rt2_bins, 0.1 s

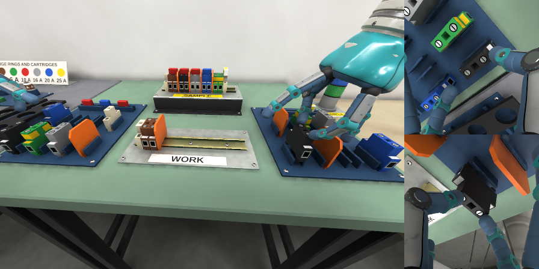R 391 -138 75, 0 29 -96, -100 -7 -2, 27, tips 0 -20 121, 75 0 122, 0 20 122, -76 0 122. L 355 414 78, 2 -24 -97, -100 -7 0, 50, tips 0 32 123, 92 0 112, 0 -32 123, -93 0 112. Base. Head 7 36. Camera 163 11 206, 80 10 -59, 13 -99 0

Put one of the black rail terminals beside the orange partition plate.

0 128 128 125 128 128 128 231 128 128 128 128 128 128 128 128 128 128 128 128 128 128 128 128 128 128 153 128 128 128 128 128 128 128 128 128 128 128 128 128 128 128 128 128
